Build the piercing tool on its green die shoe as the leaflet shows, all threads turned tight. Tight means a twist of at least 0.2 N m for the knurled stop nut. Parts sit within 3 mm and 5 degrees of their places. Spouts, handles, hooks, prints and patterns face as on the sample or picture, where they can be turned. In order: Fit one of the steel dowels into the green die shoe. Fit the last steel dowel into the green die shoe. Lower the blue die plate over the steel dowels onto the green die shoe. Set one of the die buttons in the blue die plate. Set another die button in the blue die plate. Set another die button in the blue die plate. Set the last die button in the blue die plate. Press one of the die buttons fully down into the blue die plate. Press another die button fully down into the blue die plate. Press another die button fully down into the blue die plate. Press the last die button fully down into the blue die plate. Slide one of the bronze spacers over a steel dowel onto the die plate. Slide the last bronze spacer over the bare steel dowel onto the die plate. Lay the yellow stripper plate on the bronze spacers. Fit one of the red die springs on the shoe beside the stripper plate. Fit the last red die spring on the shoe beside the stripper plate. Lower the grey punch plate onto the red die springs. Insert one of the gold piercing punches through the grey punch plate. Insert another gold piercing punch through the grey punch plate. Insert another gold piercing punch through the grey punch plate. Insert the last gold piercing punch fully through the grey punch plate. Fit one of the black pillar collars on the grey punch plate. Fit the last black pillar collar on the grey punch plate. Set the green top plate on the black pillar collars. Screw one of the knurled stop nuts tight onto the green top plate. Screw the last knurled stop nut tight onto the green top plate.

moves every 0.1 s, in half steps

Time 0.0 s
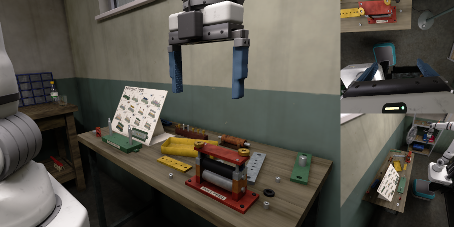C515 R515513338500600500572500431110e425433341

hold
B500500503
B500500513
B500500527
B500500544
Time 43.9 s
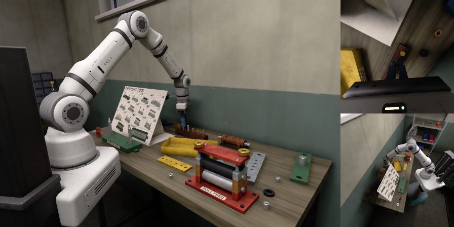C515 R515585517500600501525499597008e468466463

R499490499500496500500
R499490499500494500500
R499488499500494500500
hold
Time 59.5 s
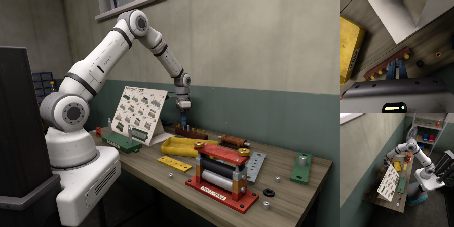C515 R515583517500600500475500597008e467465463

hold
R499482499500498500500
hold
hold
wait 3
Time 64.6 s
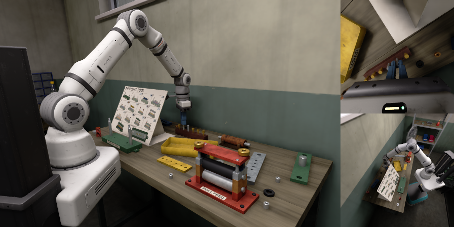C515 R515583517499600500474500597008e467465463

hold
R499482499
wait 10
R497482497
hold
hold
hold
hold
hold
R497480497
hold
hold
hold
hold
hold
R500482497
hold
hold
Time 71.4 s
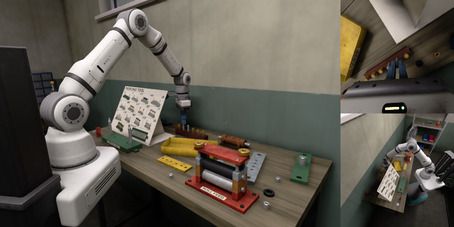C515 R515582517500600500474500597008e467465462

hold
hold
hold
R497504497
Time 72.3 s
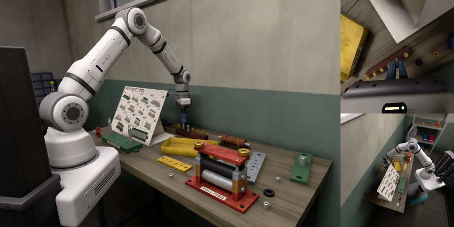C515 R515579517500600500474500597008e466464462

hold
R494476503
R490452507500502500500
R485424510500510500500
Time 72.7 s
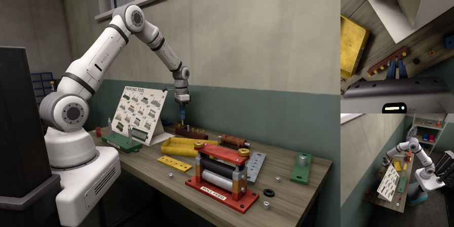C515 R513573518500600500475500597008e464462460

R481406512500518500500
R476396514500524500500
R474392514500526500500
R471392514500526500500
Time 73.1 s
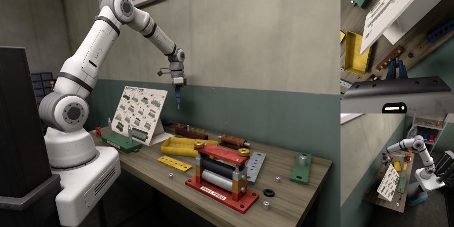C515 R508550521500600501493499600008e457454455

R468394511499526501500
R461396507499528501500
R452402502500528500500
R438412494500528500500
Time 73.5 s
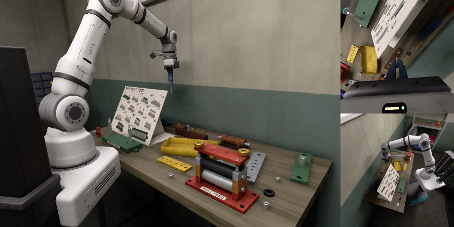C515 R499529522500600501513499599008e448447449

R423426486500530500500
R409456478500530500500
R400486472500530500500
R399516474499530501500
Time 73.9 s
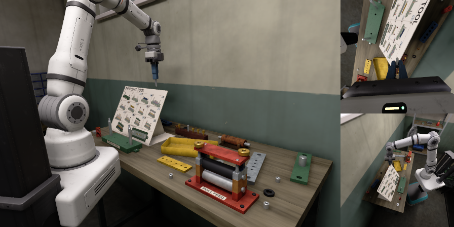C515 R479522517500600501535499594008e436439439

R403540475499530501500
R410558479499530501500
R414568480500530500500
R420574483500530500500
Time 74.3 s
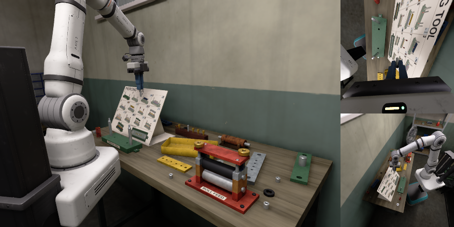C515 R460535512500600500555500583008e429437434

R424578484500530500500
R427580487501530501500
R427582487501528501500
R430584487500528500500
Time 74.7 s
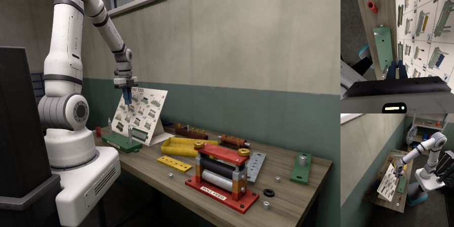C515 R444552509500600500572500569008e426437437

R432584488500526500500
R433586490500526500500
R434584488500524503500
R443574491500518503500
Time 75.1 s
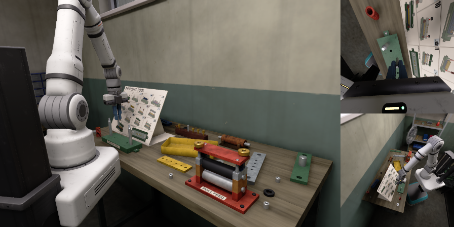C515 R430571507500600500583500555008e423440446

R456562492500512500500
R472544495500506500500
R486530498
R496514499
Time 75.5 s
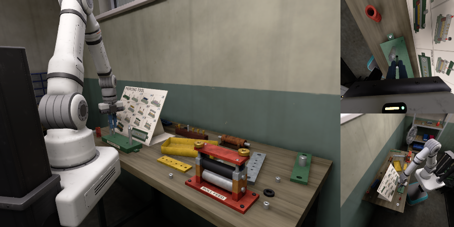C515 R424580506500600500586500552008e421444454

hold
hold
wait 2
R499502501
R499504501
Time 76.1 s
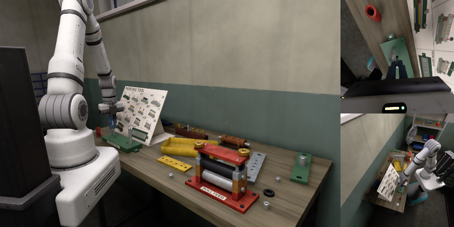C515 R424580506500600500586500552008e421444455

R499508501
R500512500
R500514500
R500516500
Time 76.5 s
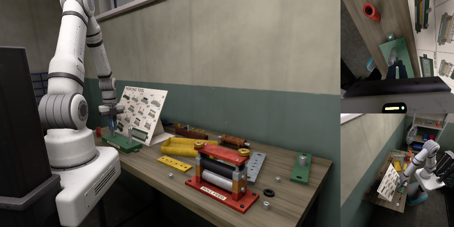C515 R424583507500600500586500552008e421445457

R499516499
R500516500
R500522500
R500526500
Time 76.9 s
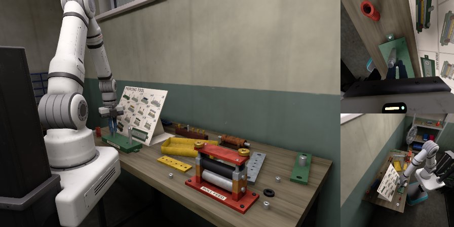C515 R424585506500600500586500552008e421447459

R500526500
R500532500
R500536500
R500536500
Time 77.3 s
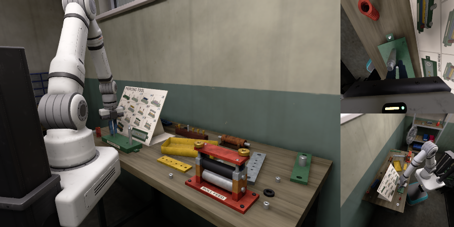C515 R424587506500600500586500552008e421448461

R500532500
R500530500
hold
hold
